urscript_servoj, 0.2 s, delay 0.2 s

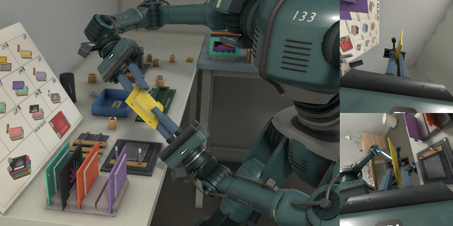R joints 68 68 -70 110 -45 65 -5, 391 -154 177, -13 84 -53, 51 -40 -76, 24. L joints 44 21 -98 97 69 61 44, 380 -96 137, 44 -64 62, -52 38 76, 7. Torso joints 343. Base. Camera 753 637 517, -45 -79 -42, -87 48 2
servoj([1.1919, 1.1830, -1.2159, 1.9199, -0.7807, 1.1393, -0.0959]) # right
rq_move(200) # right
servoj([0.7648, 0.3644, -1.7085, 1.6875, 1.2112, 1.0699, 0.7637]) # left
rq_move(240) # left
set_torso([0.343])
set_base([0.000, 0.000, 0.0000])

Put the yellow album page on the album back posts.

servoj([1.2186, 1.2228, -1.1860, 1.8808, -0.7632, 1.2184, -0.1234]) # right
servoj([0.7559, 0.3949, -1.7508, 1.6964, 1.2030, 1.1089, 0.7661]) # left
rq_move(255) # left
set_base([0.000, 0.000, 0.0002])
